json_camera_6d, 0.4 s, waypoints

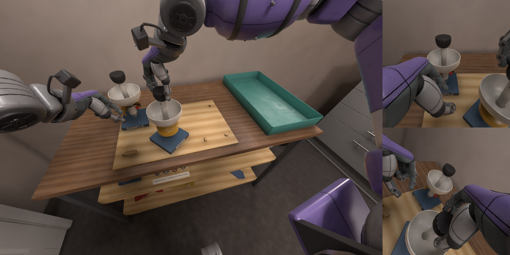R -92 -109 383, 2 68 74, -68 -53 50, 55, tips 15 11 124, 24 82 125, 6 82 125, -10 41 65. L -222 -38 398, 46 39 80, 49 64 -59, 16, tips 15 -25 124, 15 -69 126, 7 -44 74, -10 -40 66. Base. Head -24 47. Camera 447, 0 -68 -73
{"right": {"position": [-0.092, -0.109, 0.383], "rotation": [-0.733, 0.507, -0.452, -0.680, -0.532, 0.505], "gripper": 0.055, "thumb": [0.015, 0.011, 0.124], "index": [0.024, 0.082, 0.125], "middle": [0.006, 0.082, 0.125], "ring": [-0.010, 0.041, 0.065]}, "left": {"position": [-0.222, -0.038, 0.398], "rotation": [0.741, -0.663, -0.105, 0.490, 0.641, -0.591], "gripper": 0.016, "thumb": [0.015, -0.025, 0.124], "index": [0.015, -0.069, 0.126], "middle": [0.007, -0.044, 0.074], "ring": [-0.010, -0.040, 0.066]}, "base": [0.000, 0.000, 0.000], "head": [-0.413, 0.820]}

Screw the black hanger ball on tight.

{"right": {"position": [-0.093, -0.110, 0.383], "rotation": [-0.373, 0.683, -0.628, -0.928, -0.273, 0.254], "gripper": 0.045, "thumb": [0.015, 0.016, 0.124], "index": [0.023, 0.077, 0.125], "middle": [0.006, 0.077, 0.125], "ring": [-0.010, 0.040, 0.065]}, "left": {"position": [-0.223, -0.038, 0.398], "rotation": [0.741, -0.663, -0.105, 0.490, 0.641, -0.591], "gripper": 0.016, "thumb": [0.015, -0.025, 0.124], "index": [0.015, -0.068, 0.126], "middle": [0.007, -0.044, 0.073], "ring": [-0.010, -0.041, 0.065]}, "base": [0.000, 0.000, 0.000], "head": [-0.412, 0.820]}
